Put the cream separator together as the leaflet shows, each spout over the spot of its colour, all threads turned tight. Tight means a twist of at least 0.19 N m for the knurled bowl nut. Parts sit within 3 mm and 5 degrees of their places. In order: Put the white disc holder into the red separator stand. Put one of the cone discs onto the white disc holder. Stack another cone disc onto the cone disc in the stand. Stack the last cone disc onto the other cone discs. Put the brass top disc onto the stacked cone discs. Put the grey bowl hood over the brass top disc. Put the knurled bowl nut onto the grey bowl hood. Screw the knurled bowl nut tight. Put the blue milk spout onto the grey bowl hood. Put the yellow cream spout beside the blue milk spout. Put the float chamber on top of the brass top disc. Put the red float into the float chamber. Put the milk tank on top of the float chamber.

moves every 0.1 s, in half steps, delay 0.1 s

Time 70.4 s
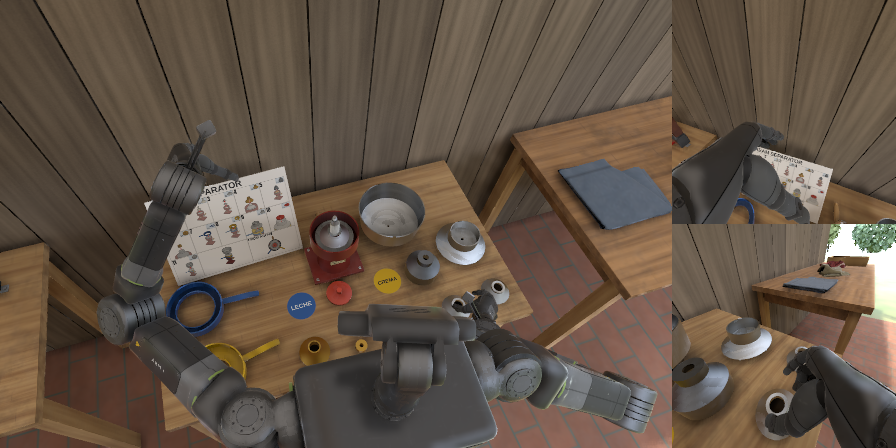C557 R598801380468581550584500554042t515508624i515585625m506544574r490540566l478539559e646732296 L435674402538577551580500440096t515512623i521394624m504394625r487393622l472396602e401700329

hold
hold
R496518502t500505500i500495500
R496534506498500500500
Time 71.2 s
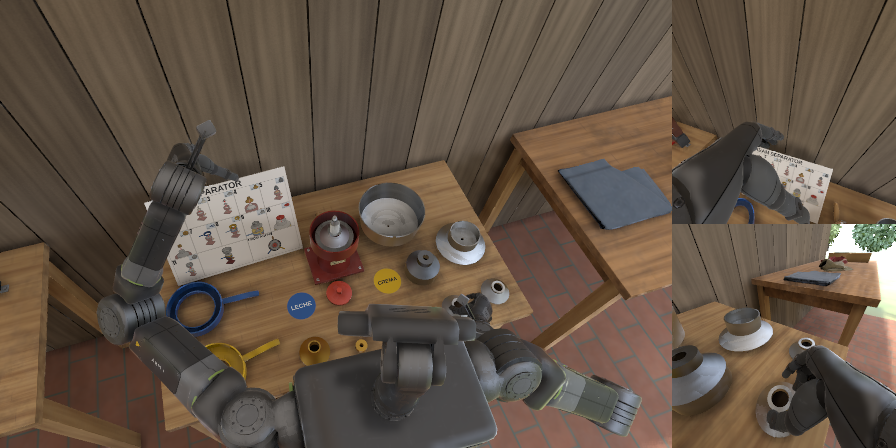C557 R597812382468581549584500554032t515514624i515577625m506544574r490540566l478539559e641740295 L435674402538577551580500440096t515512623i521394624m504394625r487393622l472396602e401700329

R498522500t500504500i500495500
Rt501504500i500495500
Rt501504500i500495500
R500502498t500504500i500495500
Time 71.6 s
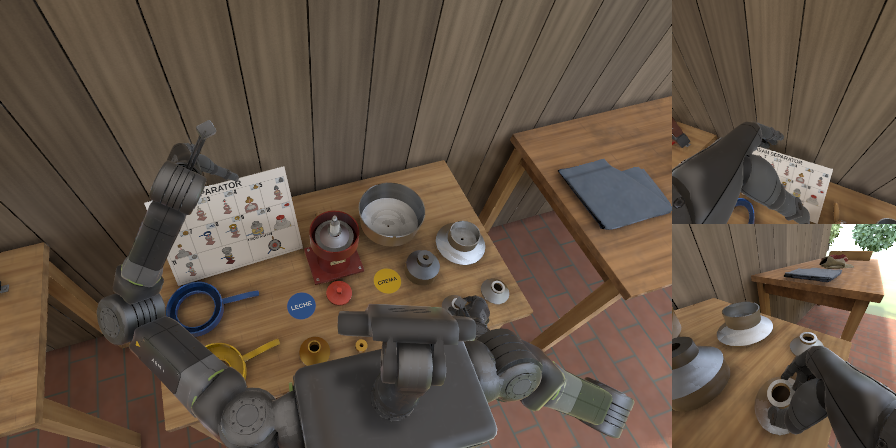C557 R597815382468581549584500554026t515517624i515572626m506544574r490540566l478539559e640742295 L435674402538577551580500440096t515512623i521394624m504394625r487393622l472396602e401700329

Ri500496499
R500502500t501507499i501493498m500500498r500501498l501500498
Rt500512498i501489497m500500497r500500497
Rm500500497r500500497l501500497
R500502500t500513498i501488498m500500497r500500497
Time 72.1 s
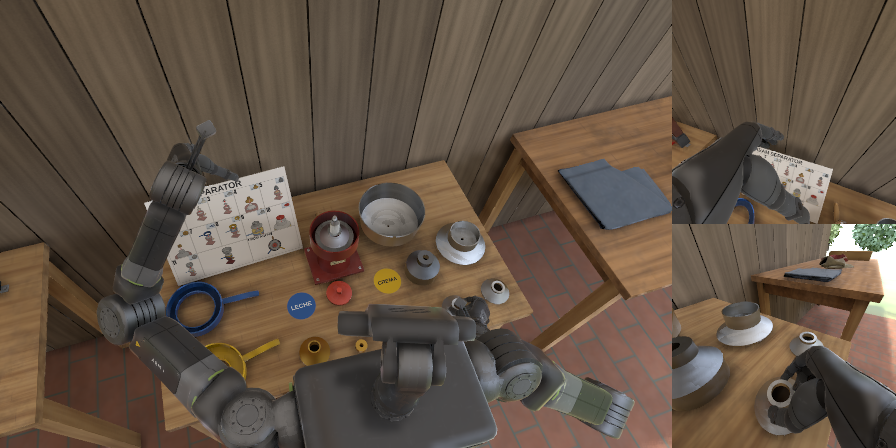C557 R597815382468581549584500554024t515518624i515571625m506544572r490540564l479539558e640742295 L435674402538577551580500440096t515512623i521394624m504394625r487393622l472396602e401700329

Rt501513498m500500497r500500497l501500497
Ri501487498m500500497r500500497
Rm500500497r500500497l500500498
R500500500t502515497i502486496m500500497r500501497l500500498 L500502500
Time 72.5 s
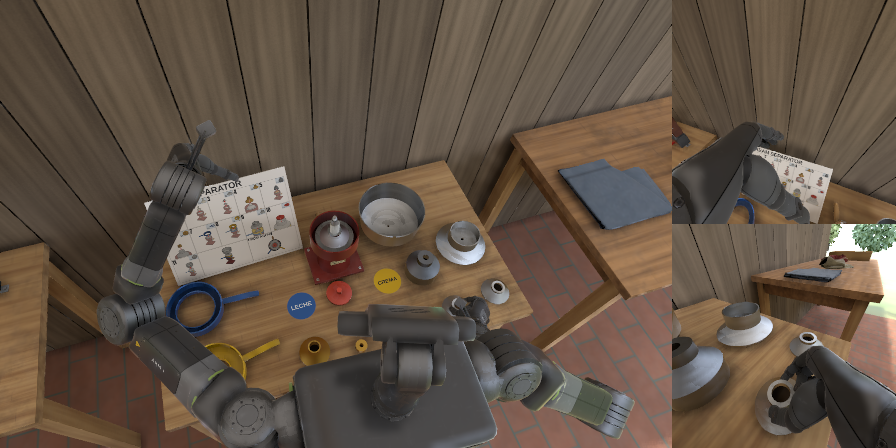C557 R597815382468581550584500554023t515519624i515570626m506544568r490540561l479539555e640742295 L435674402538577551580500440096t515512623i521394624m504394625r487393622l472396602e401700329

R496484502t501516497i502484496m500500497l500501498
R488462507500498500500m500500497r500501498l500501498
R473440515500494500500t501516497m500501498e517478525
R459426520500490500500m500501498r500501499l500501499e516480535
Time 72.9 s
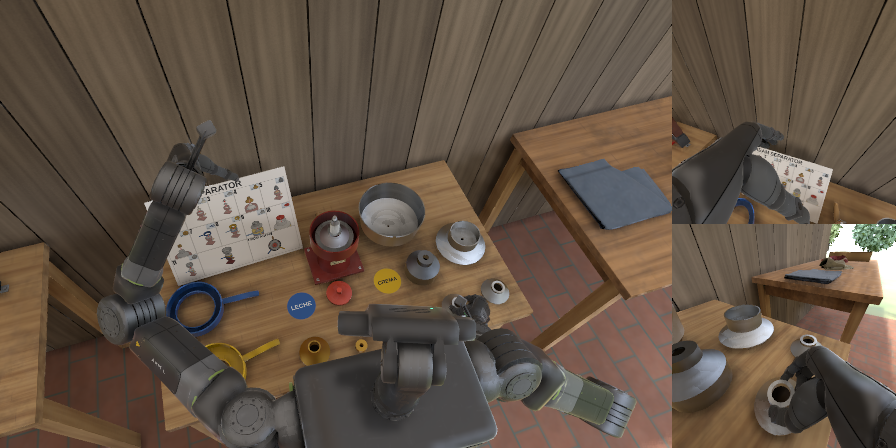C557 R596811382468581549584500554023t515519624i515570625m506544565r490541558l479540552e641740295 L435674402538577551580500440096t515512623i521394624m504394625r487393622l472396602e401700329

R445418527500486500500e512486539
R437414529500484500500e506494544
R435414531500482500500r499501499l500501499e500500550
R433414531500480500500e494504552
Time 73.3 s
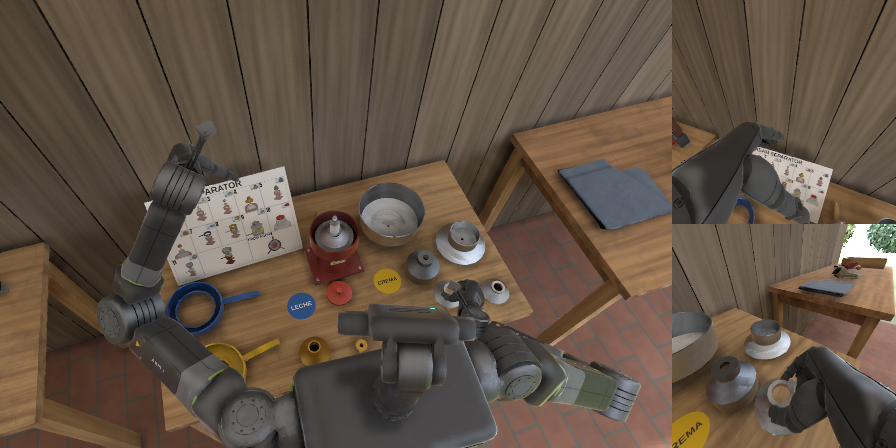C557 R586794387464581546579500561023t515519624i515570625m506545563r490542557l478541551e644737303 L435674402538577551580500440096t515512623i521394624m504394625r487393622l472396602e401700329

R431414531500478500500e491508556
R431416531500478500500e485512559
R433416531500478500500e479516563
R431416533500478502500e471518569
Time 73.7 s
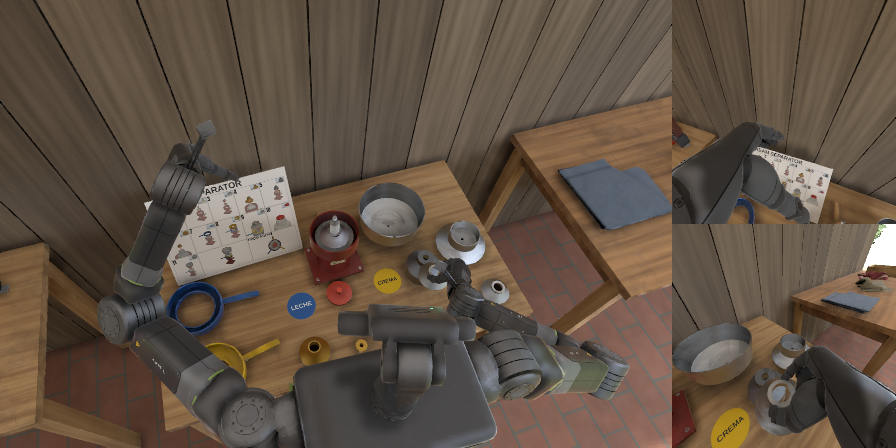C557 R571776393458581540569500572023t515519624i515570625m506545563r490542556l478542551e642739315 L435674402538577551580500440096t515512623i521394624m504394625r487393622l472396602e401700329

R427422533500476502500e459520576
R424426536500476500500
R420432538500476500500
R414440540500476500500
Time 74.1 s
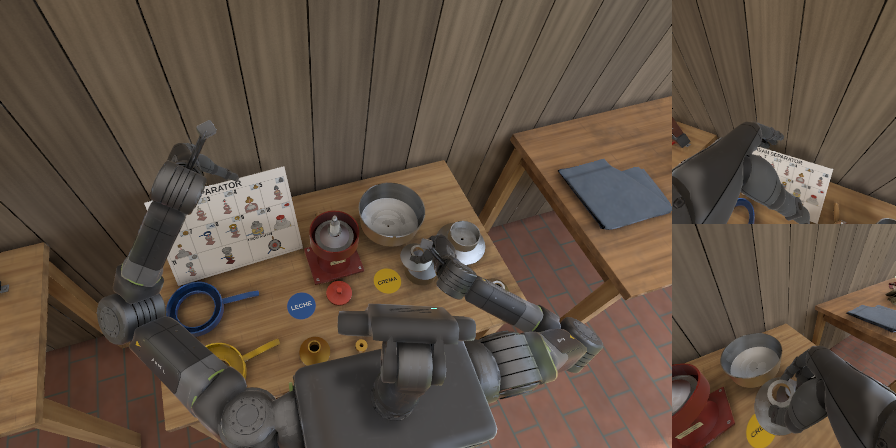C557 R556759400452581533556500583023t515519624i515570625m506545563r490542556l478542551e633744330 L435674402538577551580500440096t515512623i521394624m504394625r487393622l472396602e401700329

R406448542500476502500
R404458544500478502500
R402468545500478500500e417500576
R400476545502480500500e419494568
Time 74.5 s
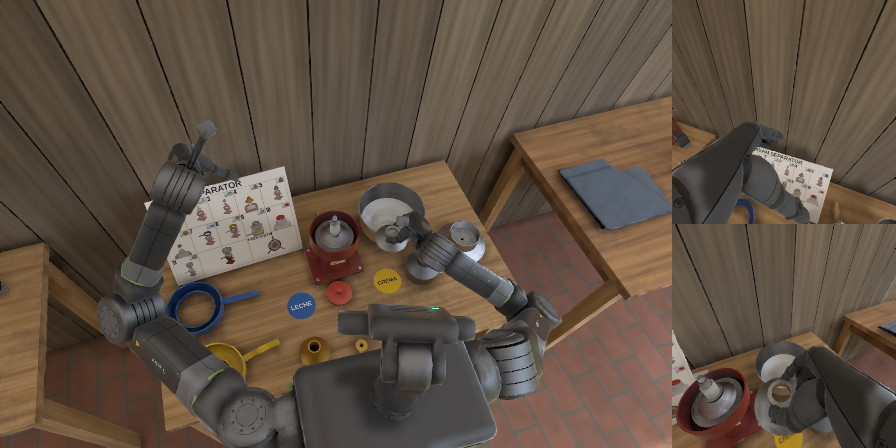C557 R537748408447581524541501591023t515519624i515570625m506545563r490542556l478542551e616748348 L435674402538577551580500440096t515512623i521394624m504394625r487393622l472396602e401700329

R400482545502482502500
R400488545500482502500
R404492542500484502500
R414496538500488500500
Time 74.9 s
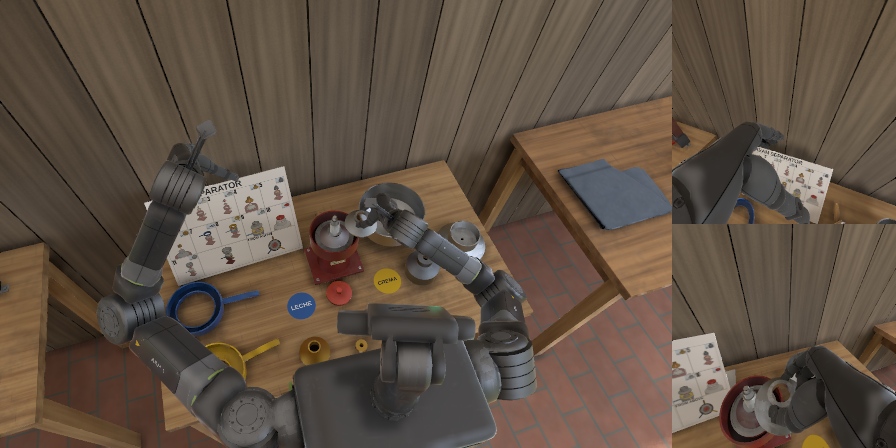C557 R516744418444581516528501596023t515519624i515570625m506545563r490542556l478542551e599747361 L435674402538577551580500440096t515512623i521394624m504394625r487393622l472396602e401700329

R435502529502492500500
R457506520502496502500
R480508509
hold
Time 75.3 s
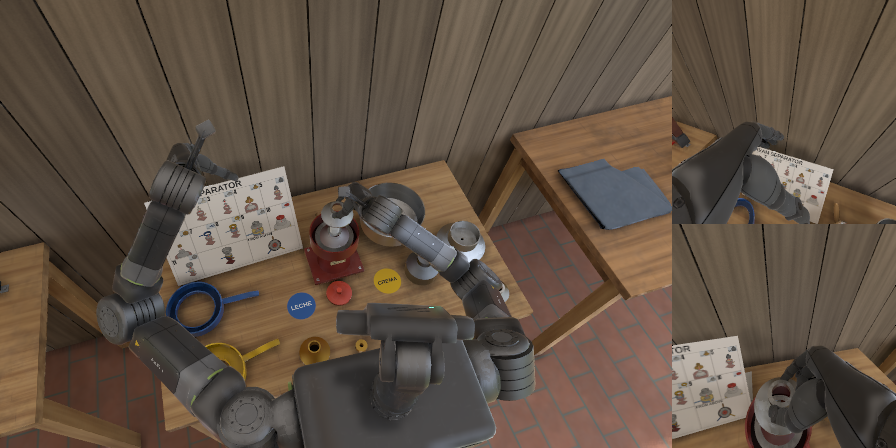C557 R501744424443581512521500598023t515519624i515570625m506545563r490542556l478542551e587745367 L434675402538577551580500440096t515512623i521394624m504394625r487393622l472396602e401700329

hold
hold
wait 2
R504500498
hold
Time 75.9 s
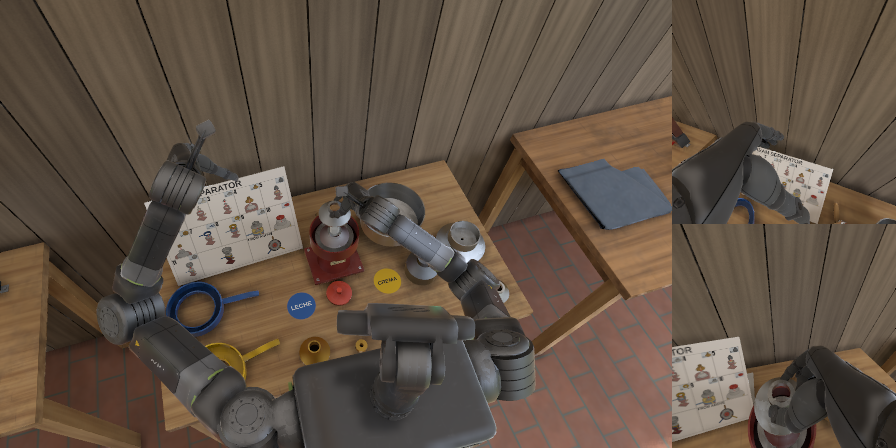C557 R500744424443581512521500598023t515519624i515570625m506545563r490542556l478542551e586745366 L435674402538577551580500440096t515512623i521394624m504394625r487393622l472396602e401700329

hold
hold
R502516498500500498500
R500532498e508508494
R500550498502500498500e511514487
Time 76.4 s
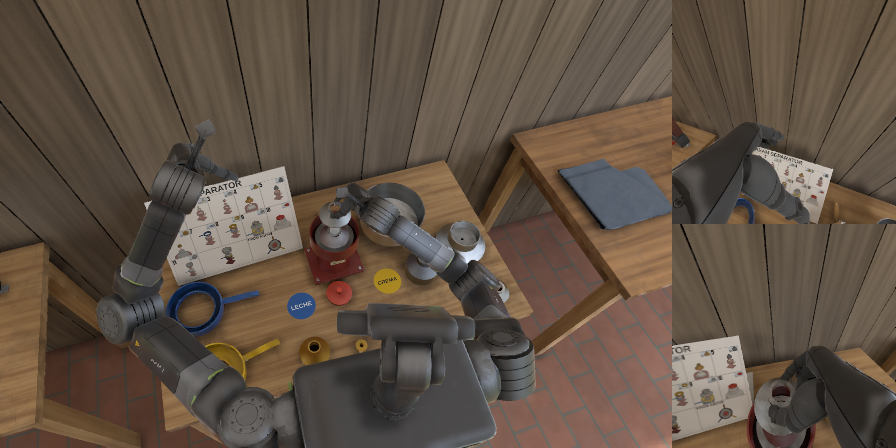C557 R500746424443581512521500598023t515519624i515570625m506545563r490542556l478542551e586745366 L435674402538577551580500440096t515512623i521394624m504394625r487393622l472396602e401700329

R500558498504500498500
R500564496502500498500
R500566496
R502566498
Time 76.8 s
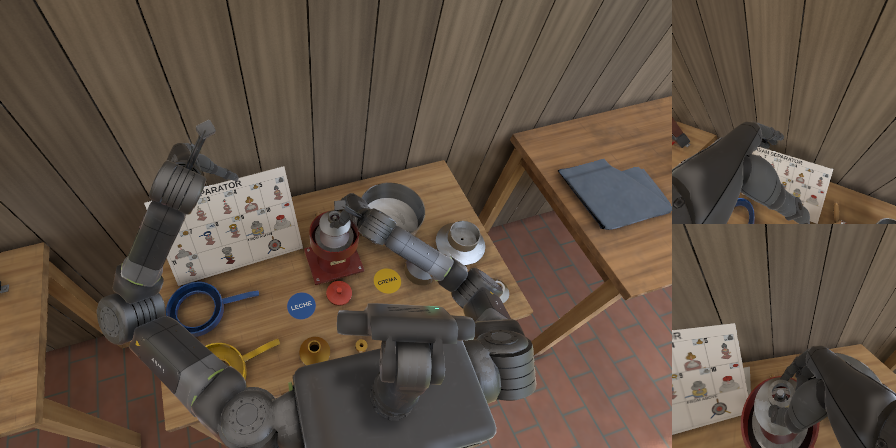C557 R500758424445582513521499598023t515519624i515570625m506545563r490542556l478542551e588749363 L435674402538577551580500440096t515512623i521394624m504394625r487393622l472396602e401700329

R502562498
R502552500
R500538498
R500520498
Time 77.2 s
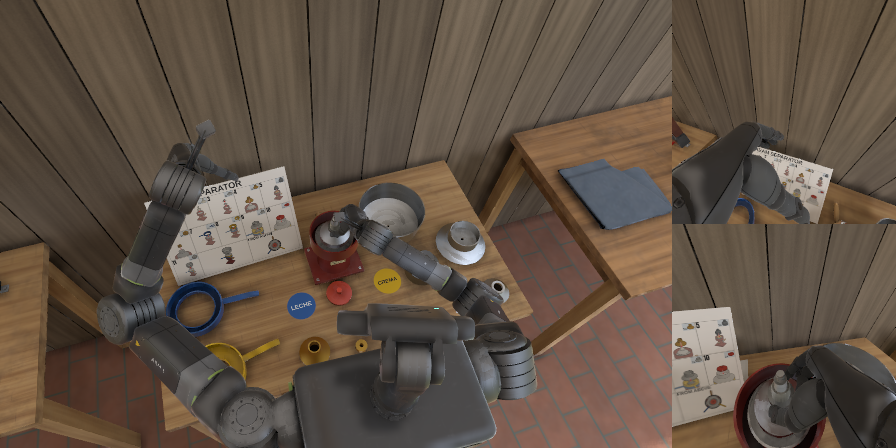C557 R500770424445582513521499598023t515519624i515570625m506545563r490542556l478542551e589754358 L435674402538577551580500440096t515512623i521394624m504394625r487393622l472396602e401700329

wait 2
Rt500508499i501492499
R502498498t500499500i500499500
R506482498i500501500e506488510
R516466497t500498500i500501500
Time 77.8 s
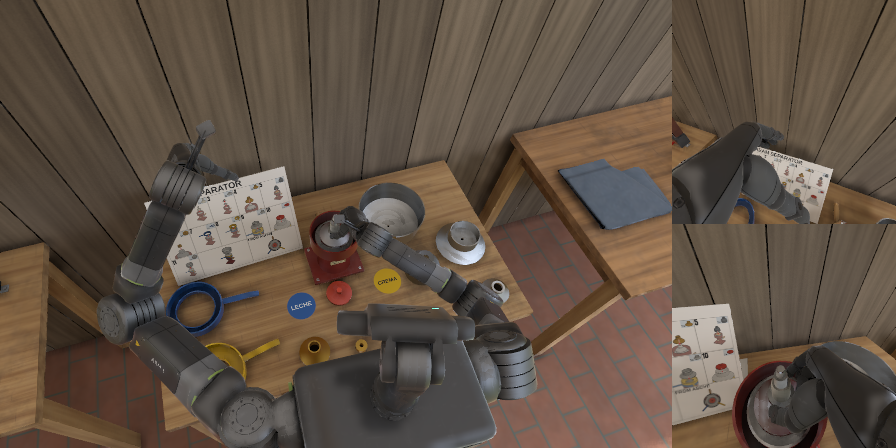C557 R500771424445582513522499598024t515519624i515571626m506545563r490542556l478542551e589754357 L435674402538577551580500440096t515512623i521394624m504394625r487393622l472396602e401700329

R544464490500502500500t500498500i500502500
R573476483500508500500t500497500i500504500m500500501r500500501l500500501
R595496476500514500500t500492500i500510500m500499505r500500503l500498504
R605512475500518500500t500491500i500512500m500498507r500499503l500499503
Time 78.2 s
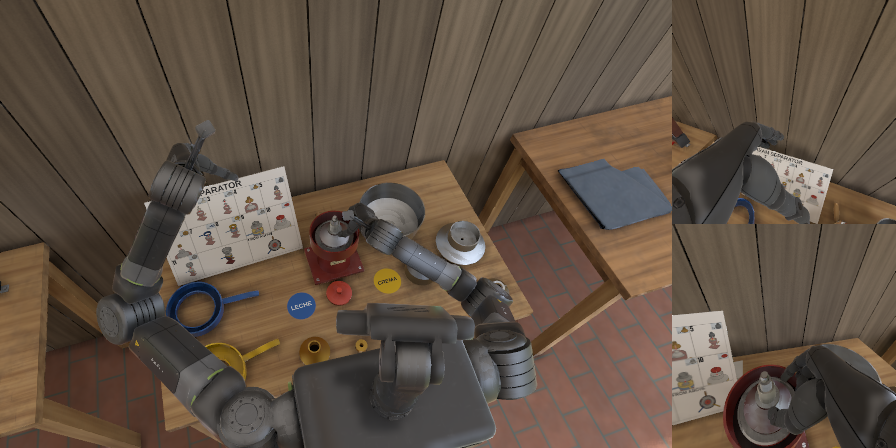C557 R509765422445582515524499597028t515516624i515574626m506545563r490542556l478542551e596752357 L434675402538577551580500440096t515512623i521394624m504394625r487393622l472396602e401700329

R607522475500520500500t500494500m500499507r500498507l500499504e586498448
R605528475500522502500m500500506r500499505l500500503e582492446
R605530473500524502500m500501504l500500503e575490440
R605532473500526500500m500500503r500500502l501500502e571488437
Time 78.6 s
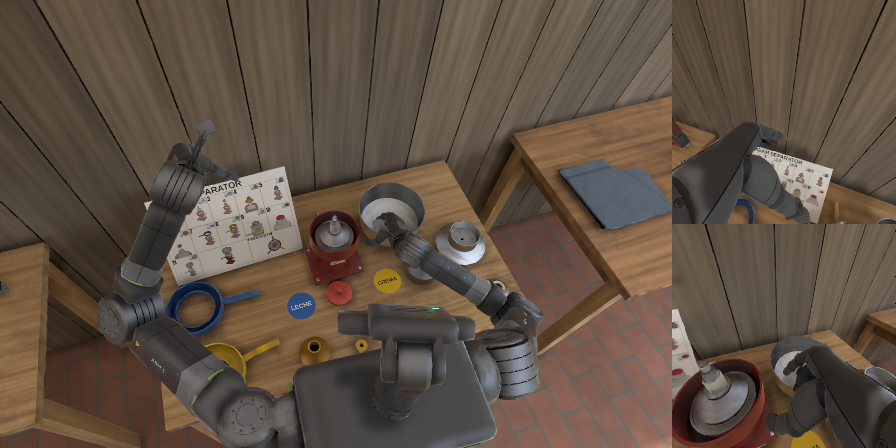C557 R530768417447582523537499593041t515508624i515585626m506543571r490540563l478540556e613752346 L435674402538577551580500440096t515512623i521394624m504394625r487393622l472396602e401700329

R603530475500528500500r500500502e565484439
R605532475500530500500m500500501l501500501e561480439
R605532473500530500500r500500501e559476439
R605532473500530500500l500499501e555470439
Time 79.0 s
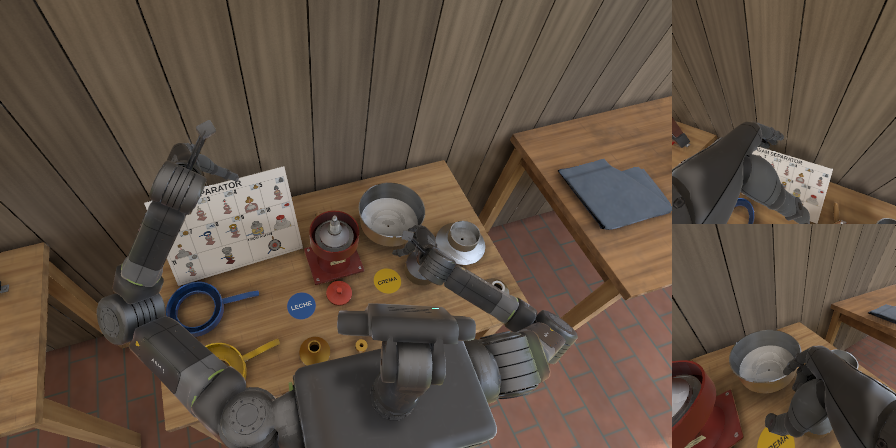C557 R552774413452581533555499584041t515508624i515585626m506543574r490541565l478540558e627749333 L435674402538577551580500440096t515512623i521394624m504394625r487393622l472396602e401700329

R603532475500530502500e551466444
R601532475500530502500e546464448
R603532473500530500500l501499501e542462452
R603530475500530500500e538458456
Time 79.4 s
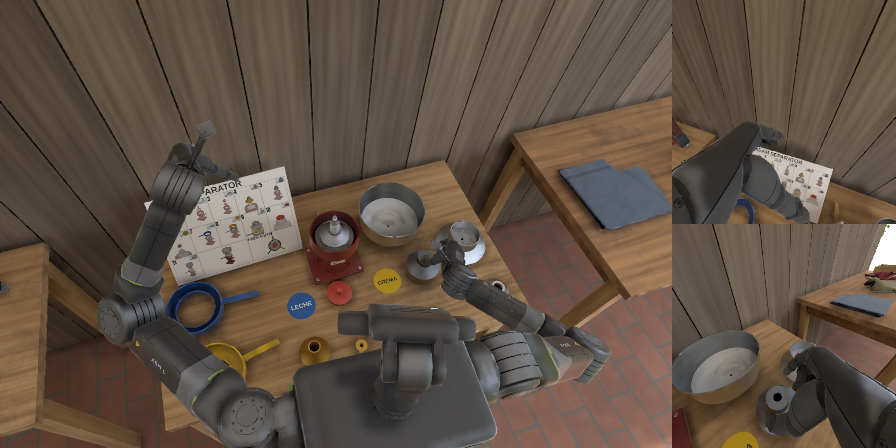C557 R574781408459581542572500570042t515508624i515585626m506543574r490540566l478539559e638742321 L435674402538577551580500440096t515512623i521394624m504394625r487393622l472396602e401700329

R603532475500528500500e532458458
R603532475500528500500e530456463
R601532475502528500500e527458467
R603532475502526500500
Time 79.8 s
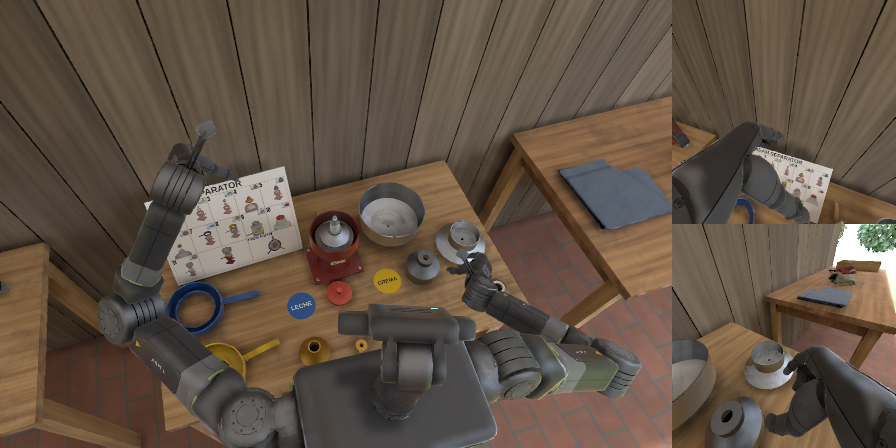C557 R596787403468580550584500554042t515508624i515585626m506543574r490540566l479539560e646732312 L435674402538577551580500440096t515512623i521394624m504394625r487393622l472396602e401700329

R603534475500524500500
R601534477500522500500e506490454
R593534478500520498500e500502452
R581534478500516498500e492514452
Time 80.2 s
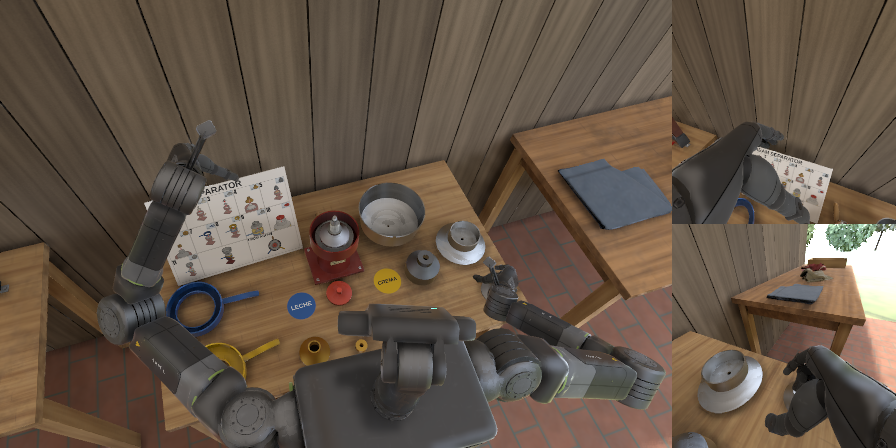C557 R618793398477580555592500539042t515508624i515585626m506543574r490540566l479539560e650726304 L435674402538577551580500440096t515512623i521394624m504394625r487393622l472396602e401700329

R559532485500510500500e486524459
R538532490500506500500
R516520497
R504508500
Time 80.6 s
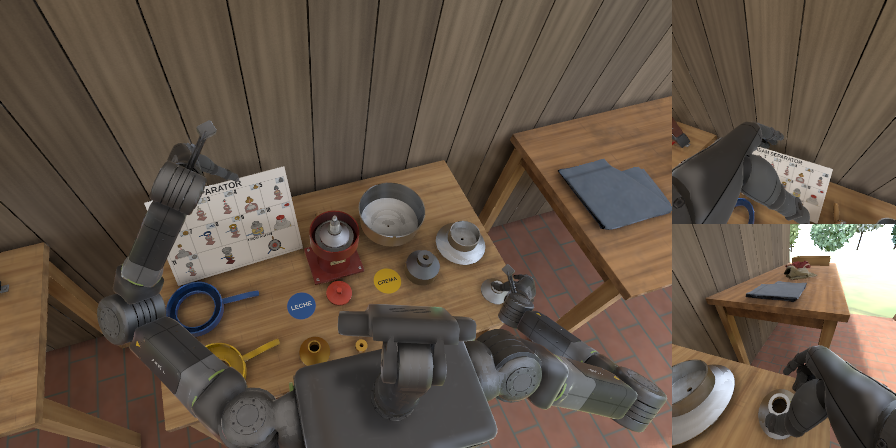C557 R632801395482580557595500531042t515508624i515585626m506543574r490540566l479539560e647730296 L435674402538577551580500440096t515512623i521394624m504394625r487393622l472396602e401700329

hold
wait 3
R498500500
R496500502
hold
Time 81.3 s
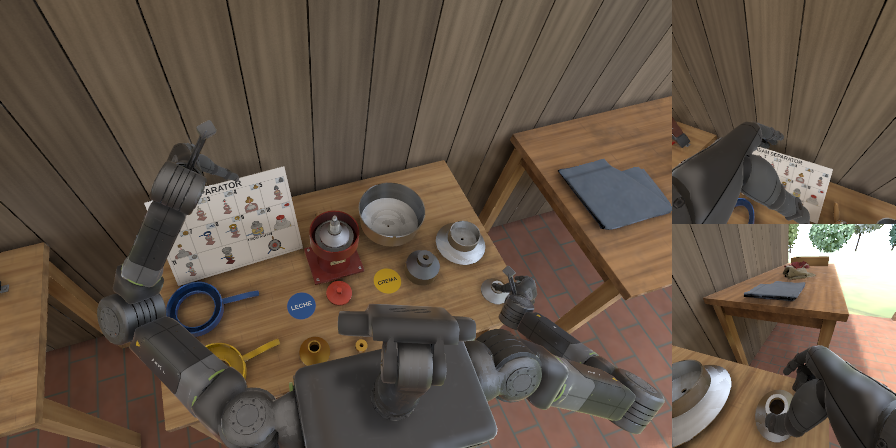C557 R632801395482580557595500531042t515508624i515585626m506543574r490540566l479539560e647730296 L435674402538577551580500440096t515512623i521394624m504394625r487393622l472396602e401700329

hold
hold
R498518502t500504500i500497500
R496534506
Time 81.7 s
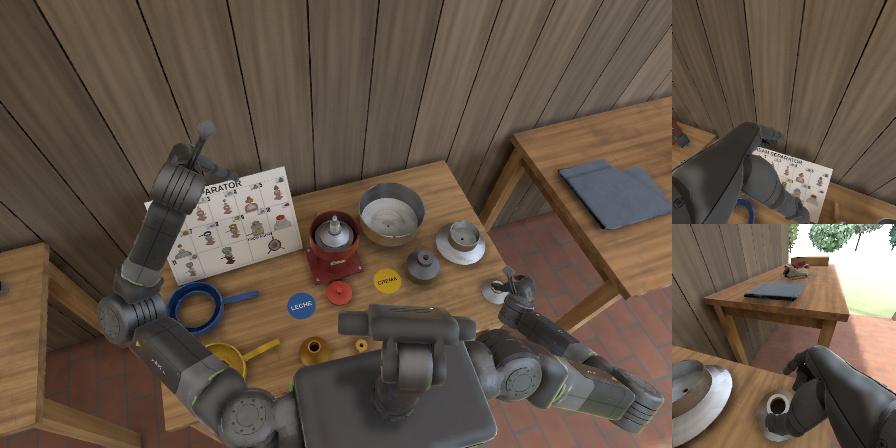C557 R632801395482580557595500531042t515508624i515585626m506543574r490540566l479539560e647730296 L435674402538577551580500440096t515512623i521394624m504394625r487393622l472396602e401700329

R494548508t500504500
R496554508t500504500i500497500
R498550504i500496500e478534505
R498540500t500503500i500496500e484522505
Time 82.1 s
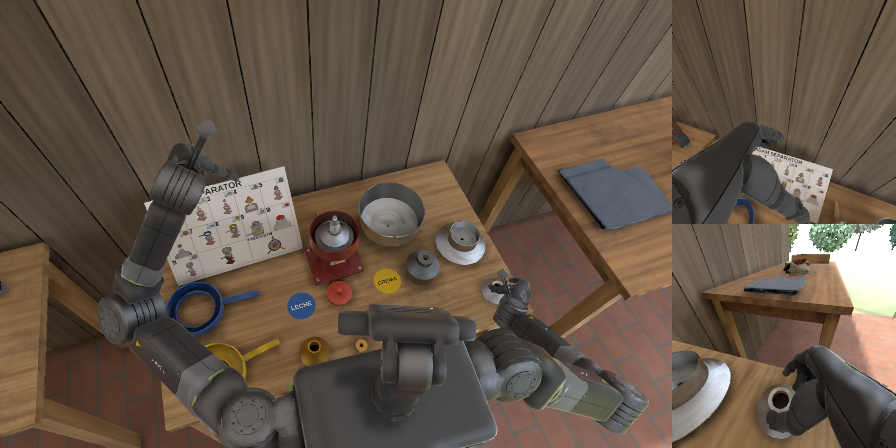C557 R631809396482580557595500530035t515513624i515582626m506543574r490540566l479539560e643738297 L435674402538577551580500440096t515512623i521394624m504394625r487393622l472396602e401700329

R500522500t500503500i500495500
Rt500504500i500494500
R500502500t500504500i500494500
Rt500504500i500493500
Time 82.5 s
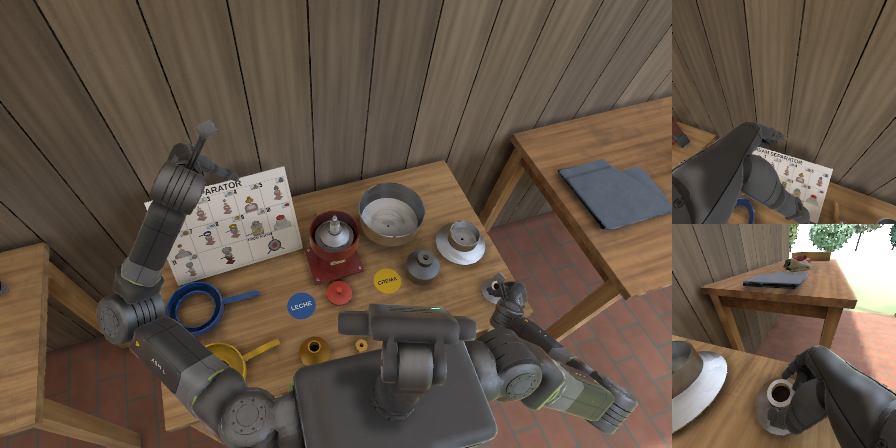C557 R631815397482580557595500531027t515517624i515575626m506543574r490540566l479539560e641741297 L435674402538577551580500440096t515512623i521394624m504394625r487393622l472396602e401700329

Rt500504500i500493500
Rt501504499i501493498m500500499
Rt501507499i501492498m500500497r500500498l500501498
Rt501508498r500500497l500500497
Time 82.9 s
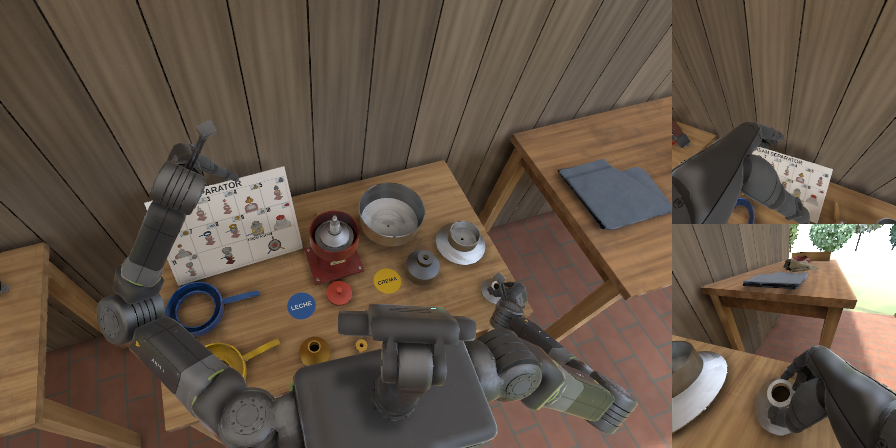C557 R631815397482580557595500531025t515518625i515571626m506543574r490540566l479539560e641741297 L435674402538577551580500440096t515512623i521394624m504394625r487393622l472396602e401700329

Rt500512498i500491498m500500497
Rt500510499i500493499m500500497r500500497l501500498
Rt500509499m500500497r500500497l501501498
R496492500t501511498i501490498m500500497l501501498
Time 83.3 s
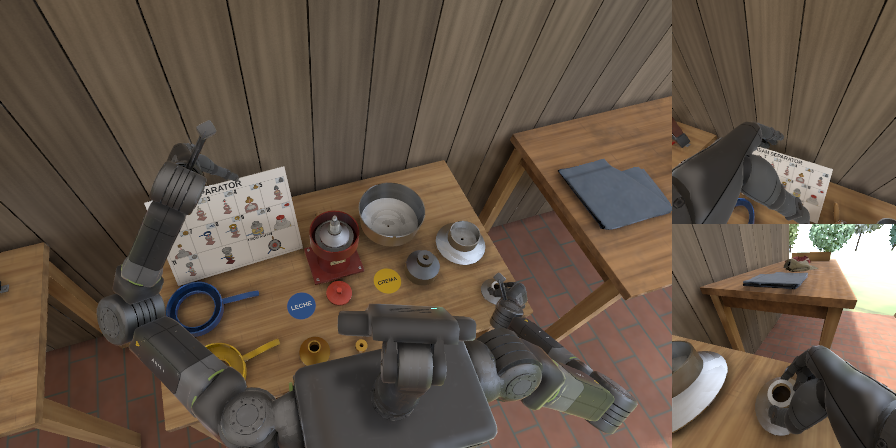C557 R631815397482580557595500531024t515519624i515571625m506544570r490540563l479539557e641741297 L435674402538577551580500440096t515512623i521394624m504394625r487393622l472396602e401700329

R490474502500502502500t501508499i501492499m500500497r500500497l500500498
R474456507500498502500m500500497l500500498
R451446512500494502500r500501498l500501498e513484513
R427442517500490500500m500501498e509492522
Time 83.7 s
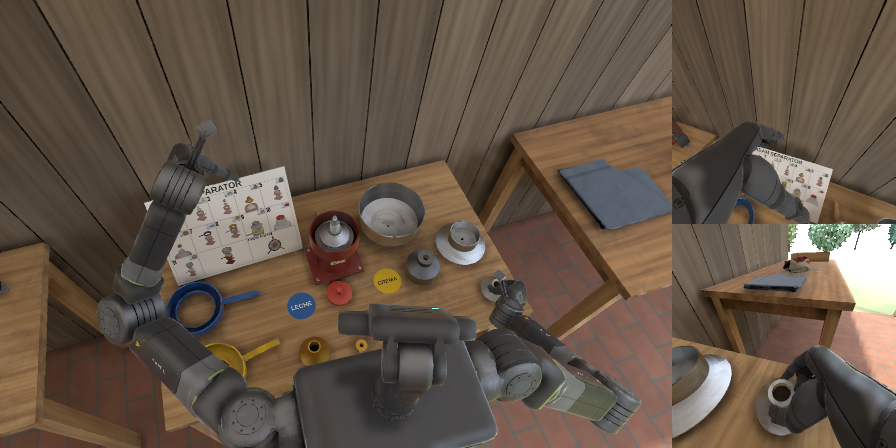C557 R629810397481580557595500531023t515519624i515571626m506544566r490540559l479540554e642739297 L435674402538577551580500440096t515512623i521394624m504394625r487393622l472396602e401700329

R413440520500488500500t500510499i501490498r500501499l500501499e501502528
R407442520500486500500t501512498i502488497m500501498r500501498l500501499e495508532
R405442520500484500500t501513498i502487497e490514537
R405446520500484500500t501515497i502486496l500501499e486520539
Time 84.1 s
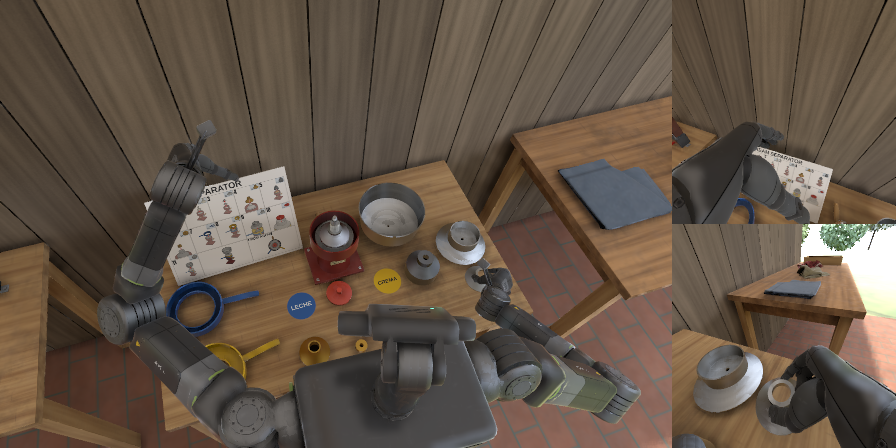C557 R609796401476580555592500539024t515519624i515570626m506545564r490542557l478541552e642740304 L435674402538577551580500440096t515512623i521394624m504394625r487393622l472396602e401700329

R405446522500482500500t501517497i501484496r500501499
R405446522500482500500i502484496
R405446520500480500500
R405446520500480502500e466528554
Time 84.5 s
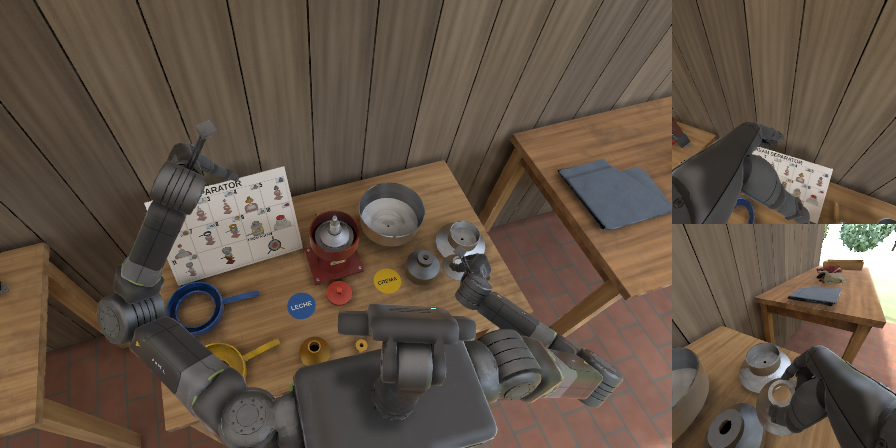C557 R592786405471580552587500549023t515520624i515570625m506545563r490542556l478542551e638744311 L435674402538577551580500440096t515512623i521394624m504394625r487393622l472396602e401700329

R405446522500480502500e463526560
R405444522500480500500e455528562
R405446520500480500500e449528562
R405446520500480500500t501512498i501489498m500500499e443524567
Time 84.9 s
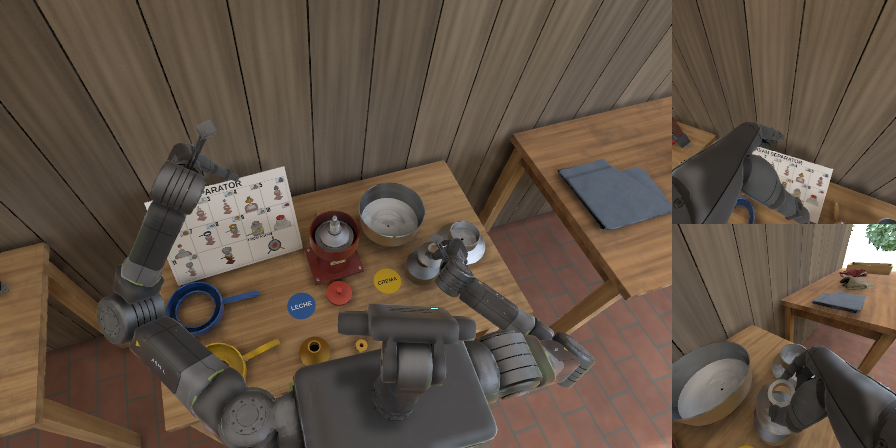C557 R571774410463580548579500561023t515520624i516570625m506545563r490543556l478542551e630750323 L435674402538577551580500440096t515512623i521394624m504394625r487393622l472396602e401700329

R405446522502480502500t501508499i500493499e439520569
R405446522502480502500m500500501
R405446520500480500500t501509498i501490498m500500501
R407444520500480500500i501491498
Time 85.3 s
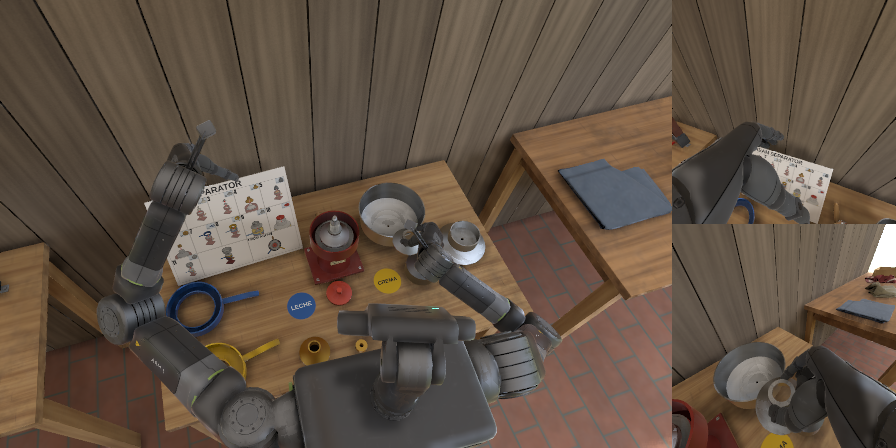C557 R551763414457580542570500571024t515520625i515571626m506545563r490543556l478542551e617755337 L435674402538577551580500440096t515512623i521394624m504394625r487393622l472396602e401700329

R405446520500480500500t501508499r499500500l501499501e425494572
R405446520500482500500e425486570
R407446520500484502500i501492499m500500501r500500501
R405446520500484502500
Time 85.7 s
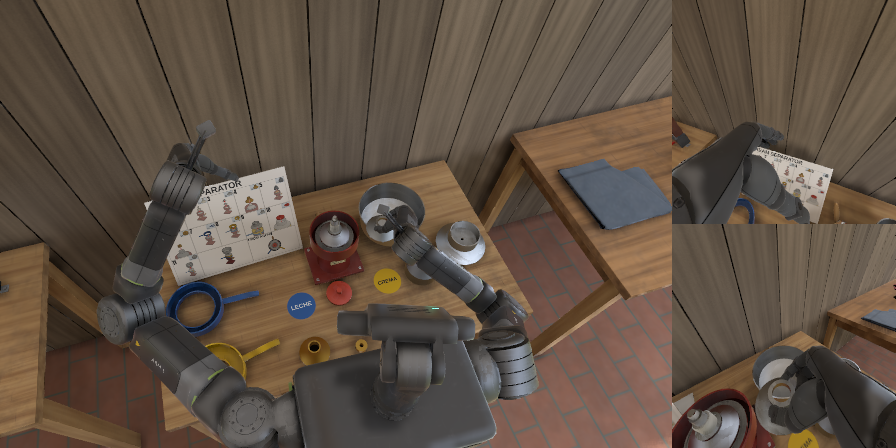C557 R531751418452580536560500580024t515519624i515571625m506545563r490542556l479541552e601754352 L435674402538577551580500440096t515512623i521394624m504394625r487393622l472396602e401700329

R403450520500484500500t500510498i501491498
R405458520500486500500t500508498i501492498
R411472520500488502500t500508499e430472537
R431494515502490502500
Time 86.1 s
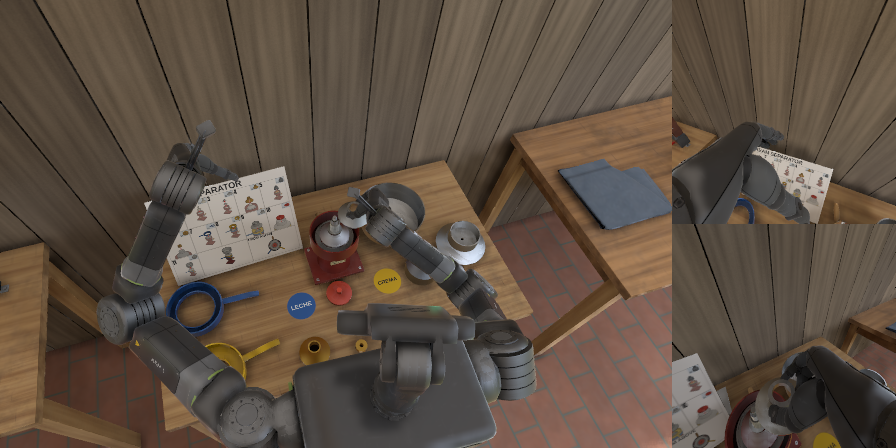C557 R511741422448580530550500586024t515519624i515571625m506545564r490542557l479541552e583749363 L435674402538577551580500440096t515512623i521394624m504394625r487393622l472396602e401700329

R462520508t501509499i501491499
R488528501500498500500t501511498i501490498m500500499r500500499l500500499
R500518498t501508499i501492499
R502506498
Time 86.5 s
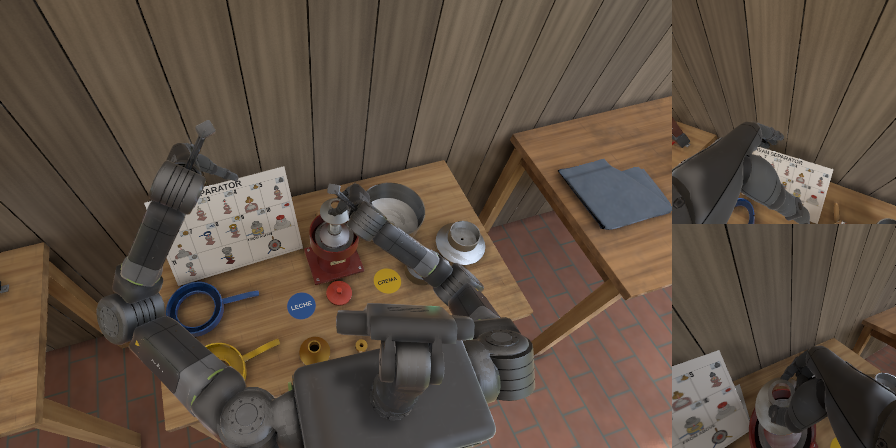C557 R501743425447580528546500589024t515519624i515571626m506545564r490542557l478541552e577748365 L435674402538577551580500440096t515512623i521394624m504394625r487393622l472396602e401700329

Rl500500501
Rm500500501r500500501
hold
hold
R504500498
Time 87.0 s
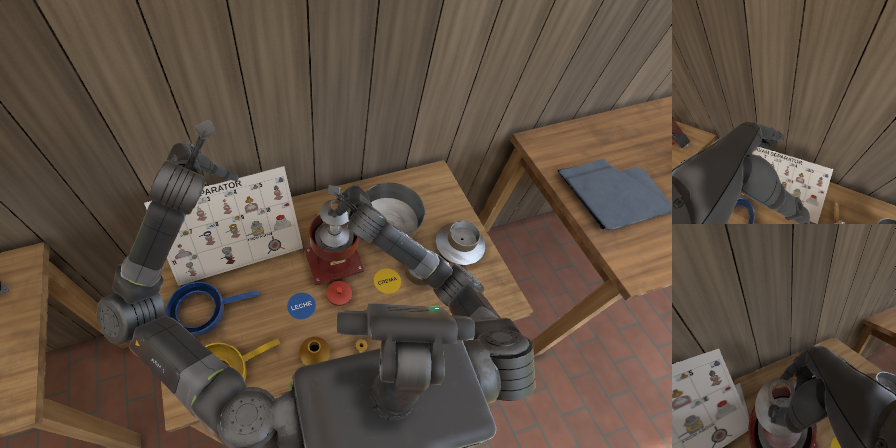C557 R501743424446580528546500589024t515519624i515571626m506545564r490542557l478541552e577749365 L435674402538577551580500440096t515512623i521394624m504394625r487393622l472396602e401700329

hold
hold
R502500498
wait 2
R498514498502500500500
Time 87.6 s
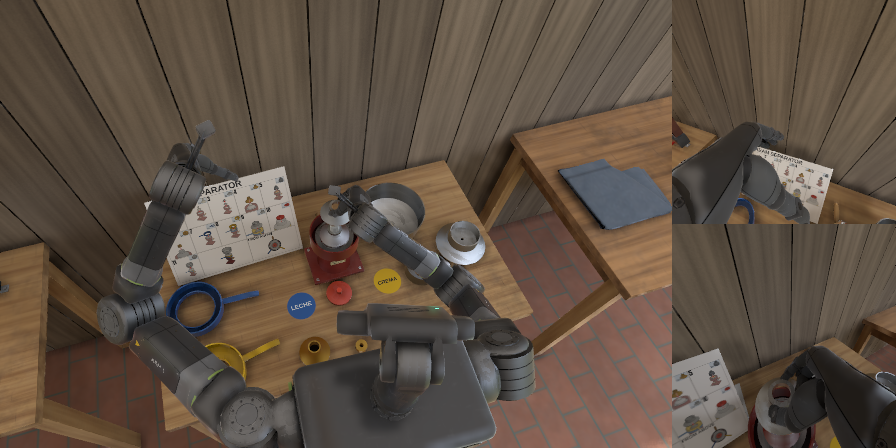C557 R501743424446580528546501589024t515519624i515571626m506545564r490542558l478541552e577749365 L435674402538577551580500440096t515512623i521394624m504394625r487393622l472396602e401700329

R494528496
R494546496502500498500
R496556496502500498500
R500564498e517520479
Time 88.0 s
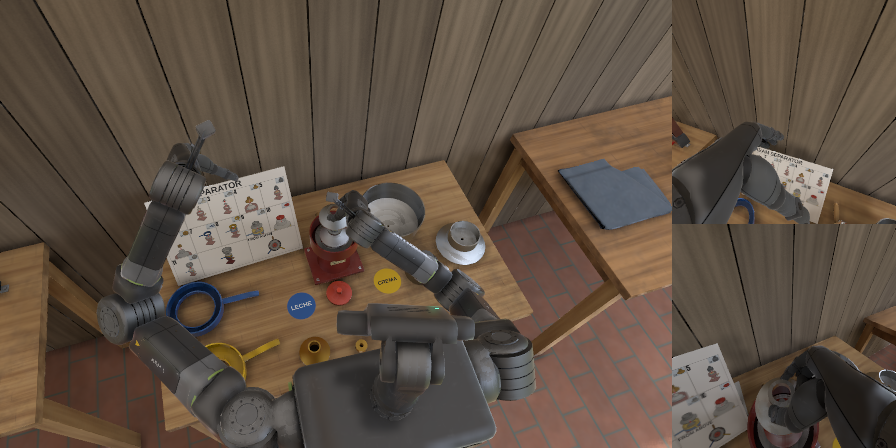C557 R500750424447580528546499589024t515519624i515571626m506545564r490542558l478541552e578751363 L435674402538577551580500440096t515512623i521394624m504394625r487393622l472396602e401700329

R502564498502500500500
R502562500
R502558498
R502548498
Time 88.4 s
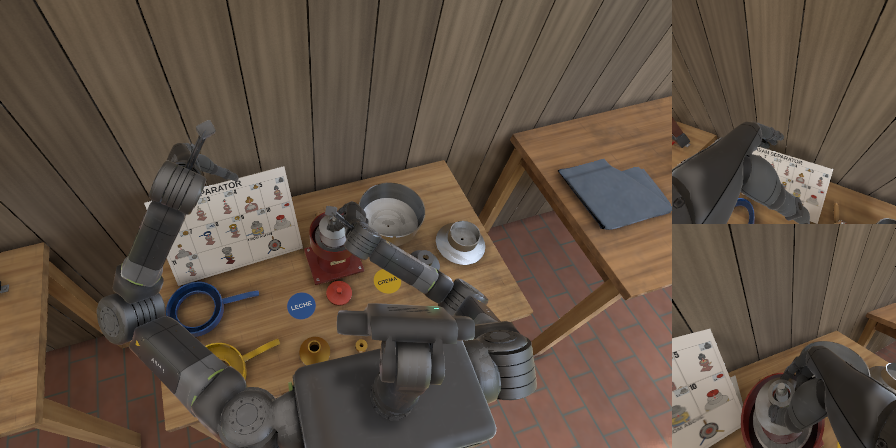C557 R500763424447580529546498589024t515519624i515571626m506545564r490542558l478541552e580755358 L435674402538577551580500440096t515512623i521394624m504394625r487393622l472396602e401700329

R502536498
R502520500
hold
hold
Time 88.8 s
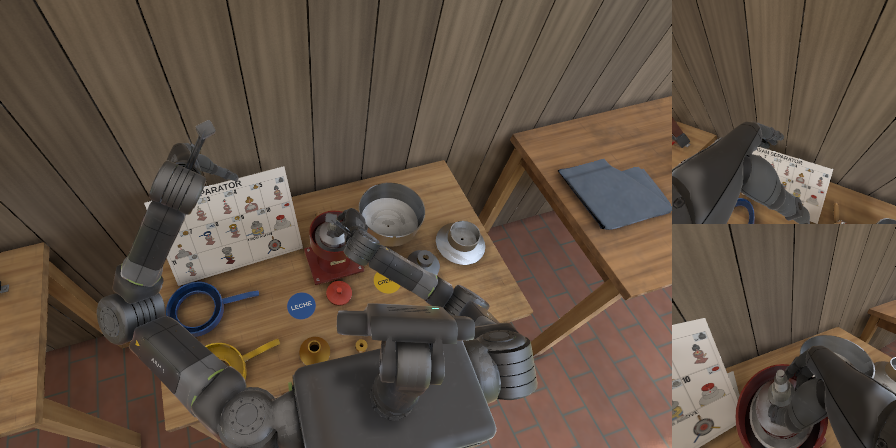C557 R500769424447580529546498589024t515519624i515571626m506545564r490542558l478541552e581758355 L435674402538577551580500440096t515512623i521394624m504394625r487393622l472396602e401700329

Rt500506499i501494499
R502496498t500502500i500498500
R506480496t500499500i500501500
R513464487500498500500t500499500i500501500e510490510
R532466464500494500500t500498500i500502500e540494498
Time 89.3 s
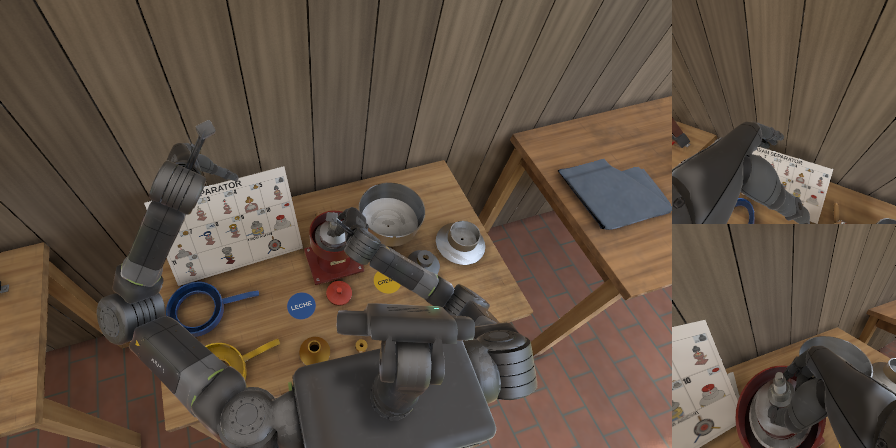C557 R501766424447580529546498589026t515518625i515572626m506545564r490542558l478541552e581757355 L435674402538577551580500440096t515512623i521394624m504394625r487393622l472396602e401700329

R553480437500488500500t500498500i500502500e569502479
R568504421498480500500t500494500i500508500m500499504r500499502l500499502e598508457
R572522415498474500500t500492500i500510500m500500506r500497504l501498503e616500445
R574532414500468500500t500495500m500500506r500499506l500499502e629486436
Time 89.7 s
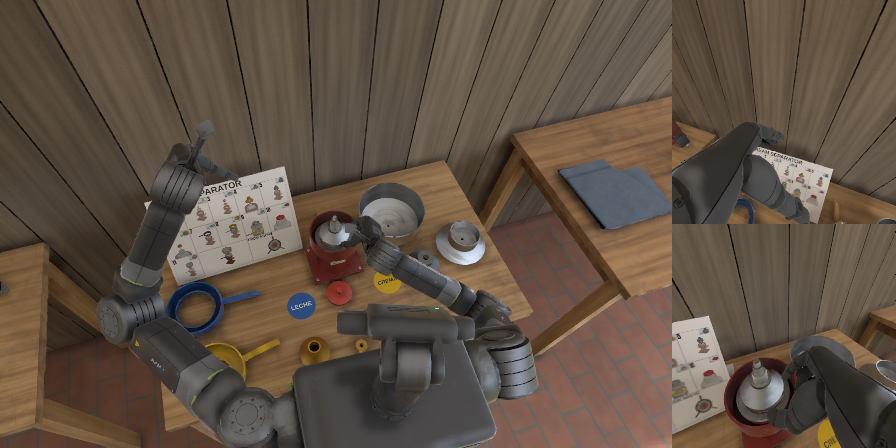C557 R514764408444580522535498594035t515512625i515580626m506544568r490541560l478540554e600757349 L435674402538577551580500440096t515512623i521394624m504394625r487393622l472396602e401700329

R570536413500464500500m500500505l501498503e633470432
R560542409498462502500m500499504r500501503l501499503e625458434
R546544406498462502500r500500502e609448439
R522548403498460500500r500500502l500500502
